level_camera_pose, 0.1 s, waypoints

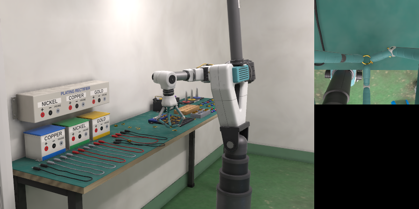R 76 529 1925, 7 99 7, 81 -10 57, 15, tips 0 -13 167, 13 7 168, -12 7 167. Base. Camera 542, 0 19 98, 100 0 0
R519632731507599507581490557015t500500500i500500500m500500500 B500500500

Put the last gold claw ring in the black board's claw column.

R527632753509599506588489546001t500503498i497497498m503498498 B500499500
